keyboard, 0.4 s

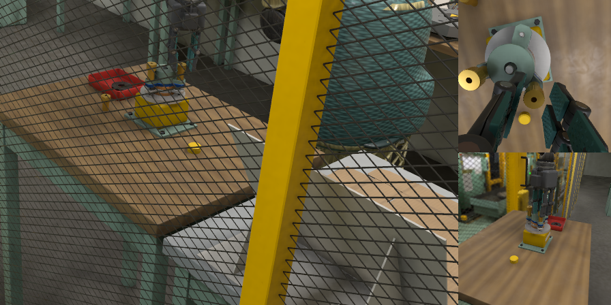R -50 551 1507, 0 100 0, 96 0 28, 32. Camera 726, 5 46 89, 99 -12 0

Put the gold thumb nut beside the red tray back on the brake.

> a37 r28 w11 q29 z12
